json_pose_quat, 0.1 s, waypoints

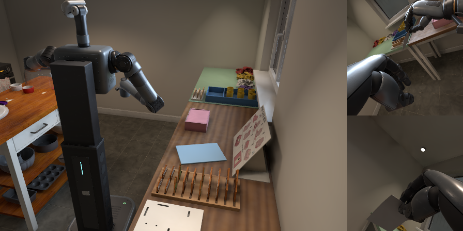R 537 -160 262, 88 -19 -44, 41 -17 90, 0, tips 17 41 123, 24 53 124, 6 55 124, -13 52 121. L 512 82 242, 6 -11 -99, -51 85 -13, 16, tips 16 -31 124, 25 -63 124, 6 -63 125, -13 -40 67. Base. Camera -1304 -680 891, 89 12 -44, 14 -99 2
{"right": {"position": [0.537, -0.160, 0.262], "rotation": [0.399, 0.680, 0.506, 0.349], "gripper": 0.000, "thumb": [0.017, 0.041, 0.123], "index": [0.024, 0.053, 0.124], "middle": [0.006, 0.055, 0.124], "ring": [-0.013, 0.052, 0.121]}, "left": {"position": [0.512, 0.082, 0.242], "rotation": [0.015, -0.268, 0.961, -0.064], "gripper": 0.016, "thumb": [0.016, -0.031, 0.124], "index": [0.025, -0.063, 0.124], "middle": [0.006, -0.063, 0.125], "ring": [-0.013, -0.040, 0.067]}, "base": [0.000, 0.000, 0.000]}

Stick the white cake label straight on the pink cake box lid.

{"right": {"position": [0.537, -0.160, 0.263], "rotation": [0.397, 0.676, 0.510, 0.354], "gripper": 0.001, "thumb": [0.019, 0.049, 0.120], "index": [0.023, 0.046, 0.121], "middle": [0.006, 0.050, 0.122]}, "left": {"position": [0.511, 0.083, 0.242], "rotation": [0.016, -0.268, 0.961, -0.064], "index": [0.025, -0.063, 0.125]}, "base": [0.039, -0.002, -0.131]}
